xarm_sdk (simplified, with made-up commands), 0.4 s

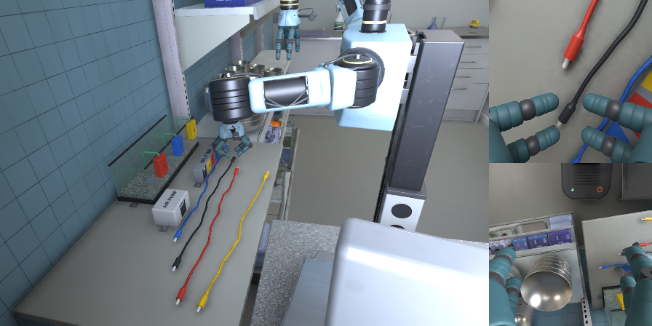R 317 -141 1245, 0 0 -100, 0 100 0, 112, tips 19 -66 131, 19 66 131, -19 66 131, -19 -66 131. L 445 103 939, -1 2 -100, 82 57 0, 20, tips 19 18 109, 19 -18 109, -19 -18 109, -19 18 109. Base. Camera 51 945 1465, 33 -79 -51, -93 -36 -5
right.set_servo_cartesian([317.1, -141.3, 1245.4, 180.0, -0.1, 180.0])
right.set_gripper_position(850)
right.move_thumb(18.6, -65.9, 131.2)
right.move_index(18.6, 65.7, 131.2)
right.move_middle(-18.6, 65.7, 131.2)
right.move_ring(-18.6, -65.7, 131.2)
left.set_servo_cartesian([444.6, 102.9, 939.1, 179.9, -1.5, 124.5])
left.set_gripper_position(150)
left.move_thumb(18.6, 18.0, 108.8)
left.move_index(18.6, -17.9, 109.0)
left.move_middle(-18.6, -17.7, 108.8)
left.move_ring(-18.6, 18.3, 108.7)
base.move(0.0, 0.0, 0.0)

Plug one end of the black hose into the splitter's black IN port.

right.set_servo_cartesian([317.0, -141.2, 1245.4, 180.0, -0.2, 180.0])
left.set_servo_cartesian([444.7, 105.5, 938.3, 180.1, -1.5, 105.4])
left.set_gripper_position(147)
left.move_thumb(18.6, 18.1, 108.9)
left.move_index(18.6, -17.7, 109.2)
left.move_middle(-18.6, -17.7, 109.2)
left.move_ring(-18.6, 17.8, 109.2)
